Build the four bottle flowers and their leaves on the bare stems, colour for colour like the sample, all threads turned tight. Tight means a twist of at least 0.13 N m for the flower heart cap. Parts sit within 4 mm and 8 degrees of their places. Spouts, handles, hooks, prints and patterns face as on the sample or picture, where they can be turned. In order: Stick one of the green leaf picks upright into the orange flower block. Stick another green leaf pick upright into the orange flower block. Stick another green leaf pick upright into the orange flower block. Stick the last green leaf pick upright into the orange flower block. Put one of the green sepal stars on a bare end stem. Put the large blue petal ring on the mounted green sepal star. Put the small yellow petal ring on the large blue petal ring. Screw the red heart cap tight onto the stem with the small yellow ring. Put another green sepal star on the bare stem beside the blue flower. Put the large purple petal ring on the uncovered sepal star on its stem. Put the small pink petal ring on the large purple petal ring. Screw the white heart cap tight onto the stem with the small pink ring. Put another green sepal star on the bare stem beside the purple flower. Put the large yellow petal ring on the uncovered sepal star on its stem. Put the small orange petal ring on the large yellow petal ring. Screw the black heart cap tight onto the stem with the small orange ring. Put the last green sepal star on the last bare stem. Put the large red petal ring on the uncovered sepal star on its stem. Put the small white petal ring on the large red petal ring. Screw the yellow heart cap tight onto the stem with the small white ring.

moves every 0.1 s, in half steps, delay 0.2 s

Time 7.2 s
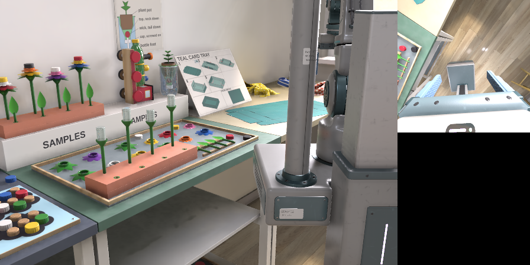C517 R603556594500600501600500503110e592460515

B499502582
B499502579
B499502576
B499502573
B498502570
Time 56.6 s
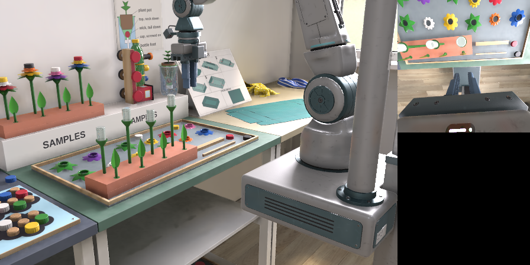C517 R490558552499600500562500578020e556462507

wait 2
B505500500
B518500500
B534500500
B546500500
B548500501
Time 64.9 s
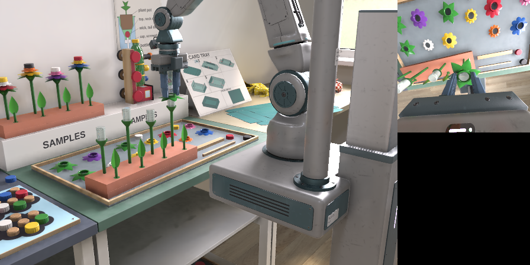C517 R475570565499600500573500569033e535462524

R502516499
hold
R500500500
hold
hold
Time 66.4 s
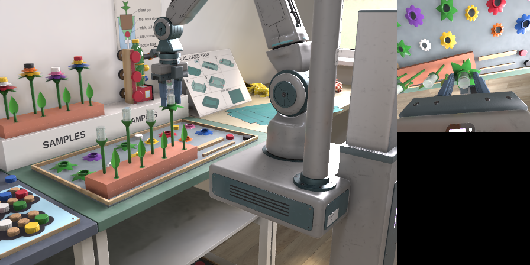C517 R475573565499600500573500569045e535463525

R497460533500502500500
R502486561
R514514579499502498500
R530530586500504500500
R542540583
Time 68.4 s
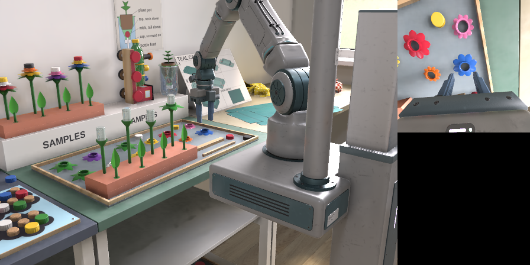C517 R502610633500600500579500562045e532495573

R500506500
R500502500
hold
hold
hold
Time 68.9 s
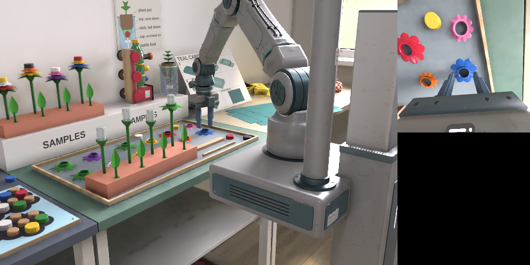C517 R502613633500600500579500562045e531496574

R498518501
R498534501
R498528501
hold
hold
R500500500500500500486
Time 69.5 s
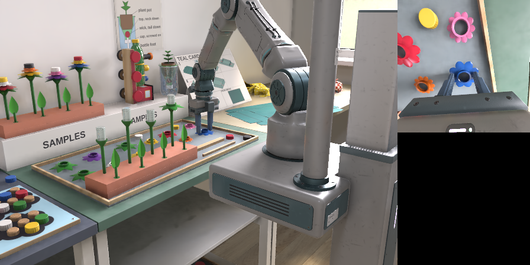C517 R502618633500600500579500562045e530499576

hold
hold
hold
R502498499498500501497
R502482499
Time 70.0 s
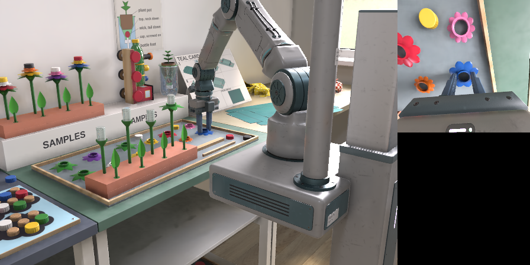C517 R502618633500600500579500562033e530499576

R501464494500500500500
R504442473502498499500
R507426452500494500500
R496418438500490500500
R481422431499490498500
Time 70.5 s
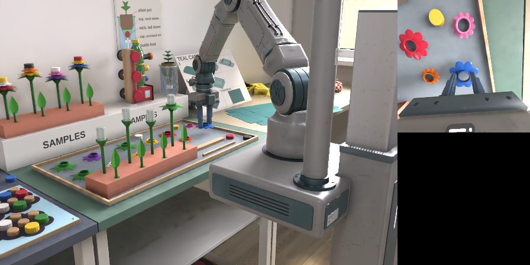C517 R503606628499600500577500564033e533489569

R466426426499492498500
R460428428500492500500
R458430427498490501500
R455434427497490499500
R452436426499490498500
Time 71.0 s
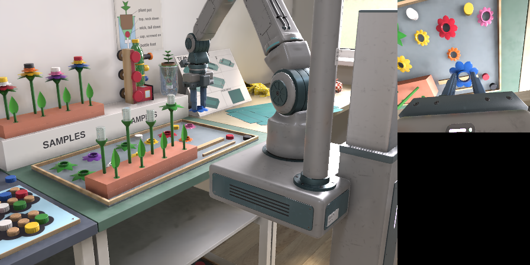C517 R494586608499600500571500570033e534474550

R451438425500492500500
R451440425500492500500
R453442423500490500500
R453444421498490501500
R457450416498492501500
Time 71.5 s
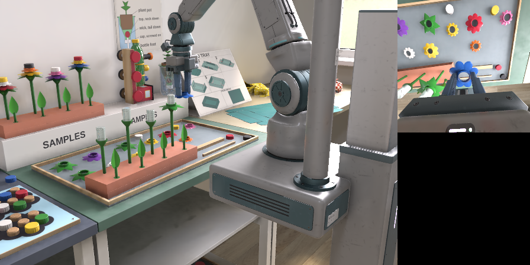C517 R480567585500600501564500577033e535465534

R470464414499492498500
R485478419499492498500
R496500443500494500500
R504516469
R502520489498498501500
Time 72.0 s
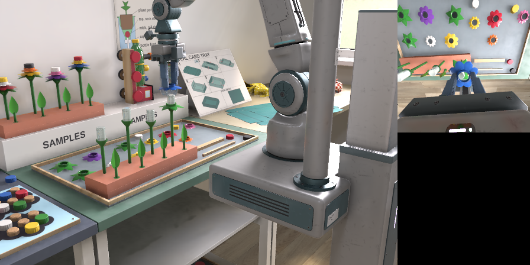C517 R474561566500600500559500581033e539461522

R502512499
R501508502
hold
R500502500
hold
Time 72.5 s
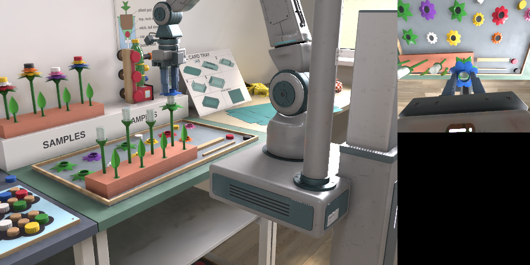C517 R475564565500600500558501581033e538461523

hold
R501508502
R503516501502500499500
R503522501
R500526500
R500530500
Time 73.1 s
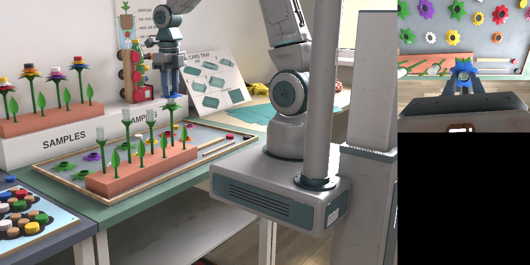C517 R475567565500600500558500581033e537462523

R500528500
R500516500
hold
hold
hold
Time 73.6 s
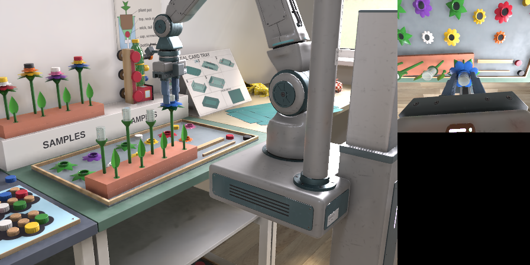C517 R475573565500600500558500581033e535463526

hold
R500502500500500500512
hold
R500500500
hold
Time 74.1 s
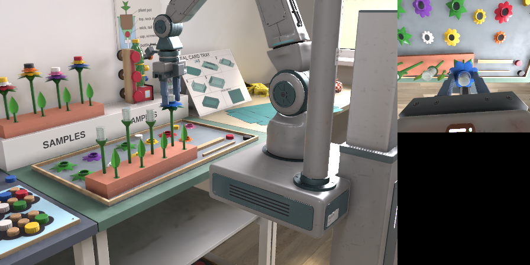C517 R475573565500600500558500581045e535463526

R500492500
R500478500
R498466504
R489458512
R476470530
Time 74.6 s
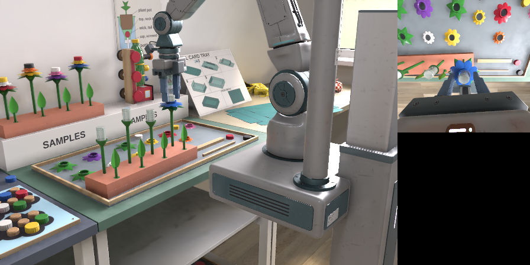C517 R475568565500600500558500581045e537462524

R463500553500502500500
R459532569
R465556571500502500500
R474568567500502500500
R477574563500502500500
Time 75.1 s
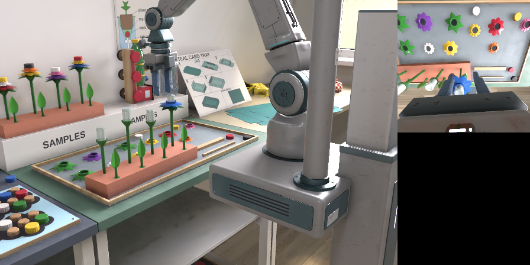C517 R466571579500600500559500581045e528468535

R477580560500502500500
R478582557501502502500
R478580555501502502500
R477580553
R472580552501504502500e466568553
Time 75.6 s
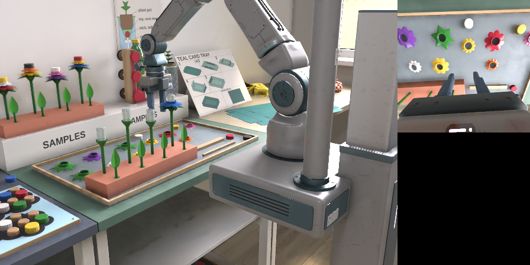C517 R460593595500600500561500579045e516483551

R467576548
R469566537
R481550519
R493532507
R498516501
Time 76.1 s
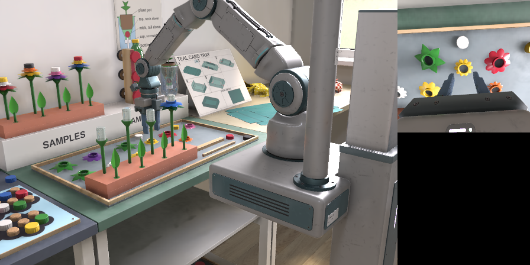C517 R452613606500600500562500578045e507500562

R500506500
hold
R500500500
R500500500
hold
hold
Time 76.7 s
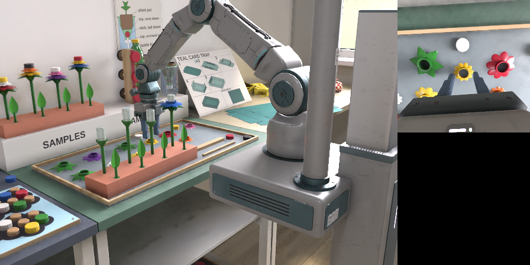C517 R452614606500600500562500578045e506501563

R500518500500510500500
R499534498499518498500
R499526498
R500508500502504499500
hold
hold
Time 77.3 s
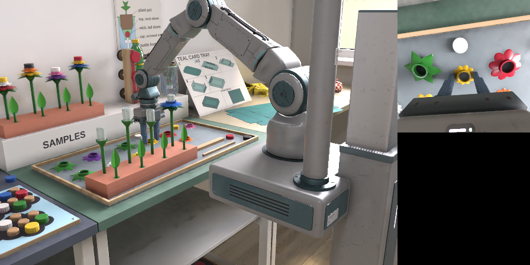C517 R452619606501600500568500573045e504504563

hold
R500500500500500500486
hold
hold
hold
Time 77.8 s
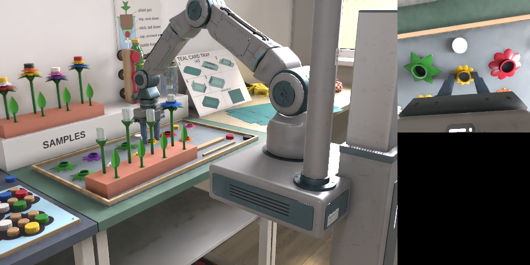C517 R452619606501600500569499573034e504504563

R500492500
R500478500500500500497
R502456496500496500500
R504432488500486500500
R507418478498478501500
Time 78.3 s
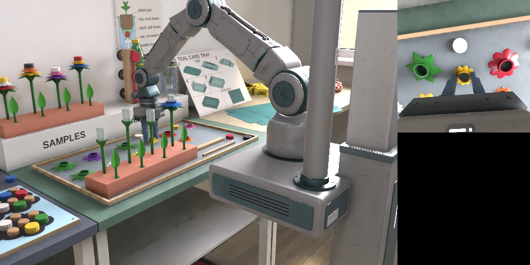C517 R452615606501600500568499573033e505501561

R513410468498474501500
R518408457500472500500
R521408451500472500500
R521412448500472500500
R524416446499472498500
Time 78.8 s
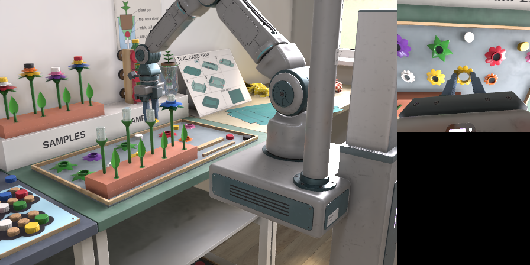C517 R455592598500600500551500586033e516484552

R527420442499470498500
R529422438499470498500
R535428437500472500500
R539434432498472501500
R543448431497472499500
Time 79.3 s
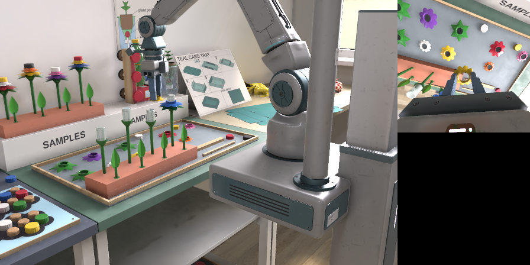C517 R464568580500600501522499597033e529468537

R550470434499474498500
R542494447499480498500
R526512471500490500500
R511520491500496500500
R503516498
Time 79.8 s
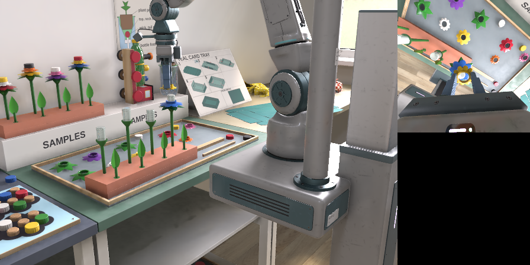C517 R474561565500600501503499600033e540461524

R499510498
hold
R501502502
R501502502
hold
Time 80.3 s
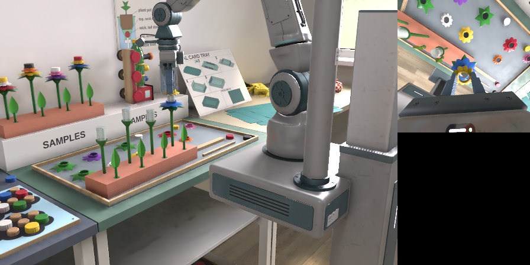C517 R475564565500600501502499600033e540461525

hold
hold
R500504500
R500510500
R500516500
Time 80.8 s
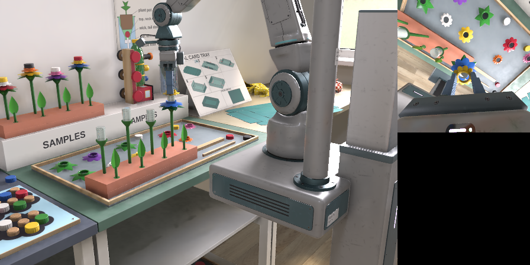C517 R475565565500600501502499600033e540461525

R500518500498500501500
R500520500
R500518500
R500512500
hold
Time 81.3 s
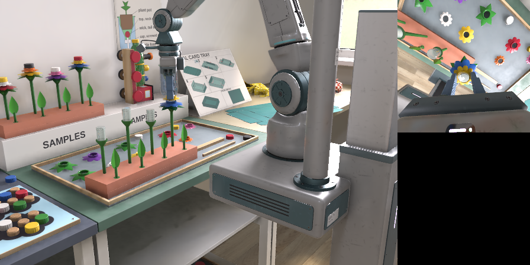C517 R475570565500600500502500600033e538462527

hold
hold
R500500500500500500506
hold
hold
hold
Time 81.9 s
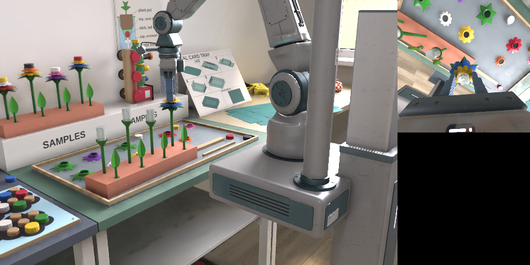C517 R475570565500600500502500600039e538463527

R500490500
R500476500
R507470507500496500500
R518474517500488500500
R533488533500480500500
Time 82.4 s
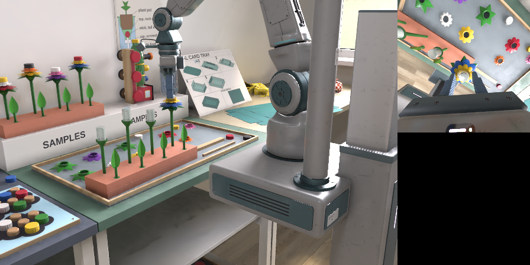C517 R476566566500600500499500600039e539462526

R551510548500472500500
R561528558500466500500
R563538559500464500500
R563542559500464500500
R560544559500464500500
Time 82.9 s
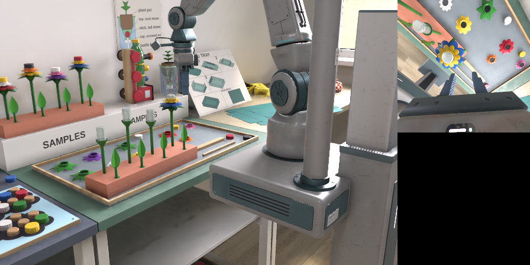C517 R489570578500600500474500597039e543462529

R560546559500464500500
R559548557500464500500
R559550554500464500500e520522553
R559550554500464500500
R558552556500464500500
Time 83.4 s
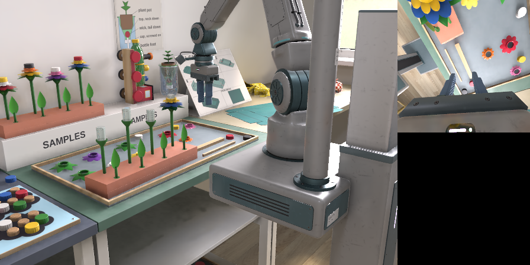C517 R505583594500600500443500582039e547467543

R554556553500464500500
R553558552501464502500
R551562548501464502500
R543564541502466499500
R533566533502470499500
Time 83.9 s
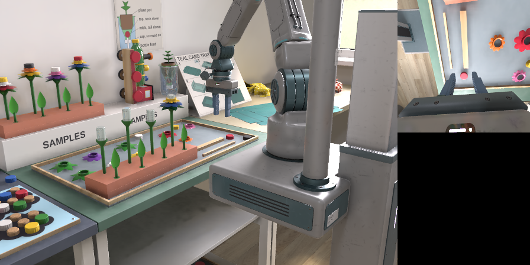C517 R520599609500600499418500558039e554476559

R523558521500478500500
R511544510500488500500
R502528503
R500516500
R500506500
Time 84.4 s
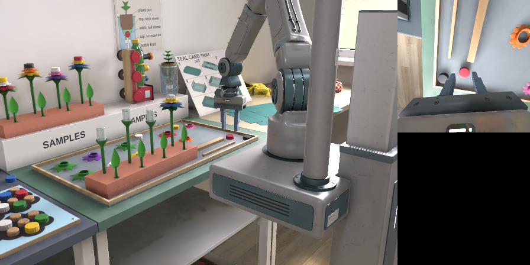C517 R526613614500600500410500543039e555484569

R500502500
hold
hold
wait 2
R501520502
R502536503501500502500
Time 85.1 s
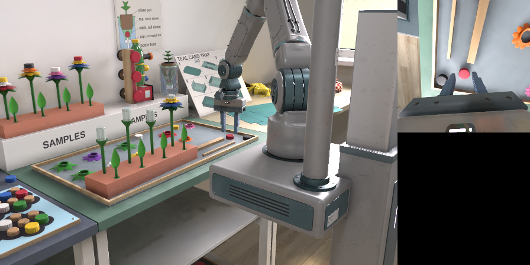C517 R526613614500600500410500543039e555485570

R501528504
R500508500
hold
R500500500
R500500500500500500484
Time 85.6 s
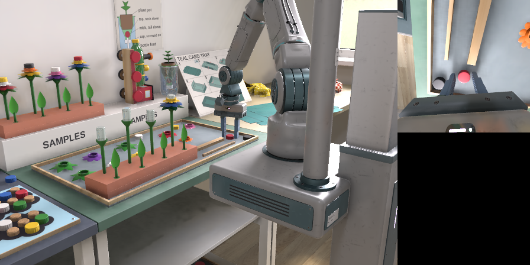C517 R526619615500600500410500543039e555488572

R500500500
hold
hold
R500498500
R500486500500500500493
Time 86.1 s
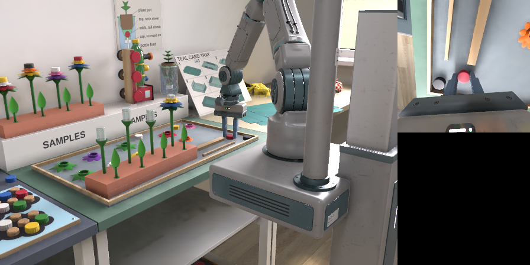C517 R526619615500600500410500543029e555488572

R499470498500498500504
R493452493500492500500
R486440485500484500500
R473432473500474500500
R460426461500468500500
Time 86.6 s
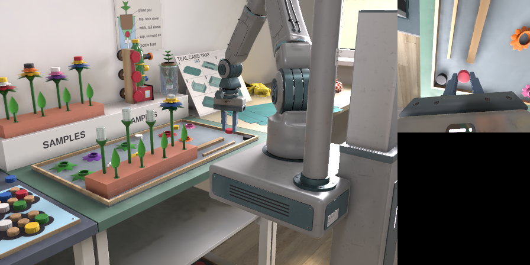C517 R524609613500600500407499537029e556482567

R452428452499464498500
R448432450497464499500
R446434449498466501500
R445436448500466500500
R445438445500464500500
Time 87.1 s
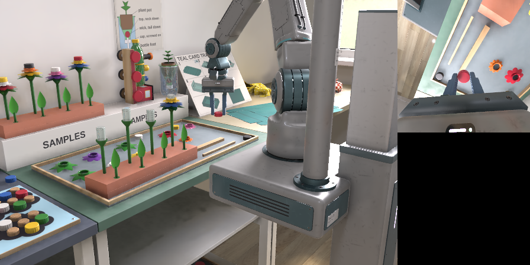C517 R511590601500600500400500506029e556471553

R444442443498464501500
R442442444498466501500
R441444443498466501500
R440446444500464500500
R440446444500464500500
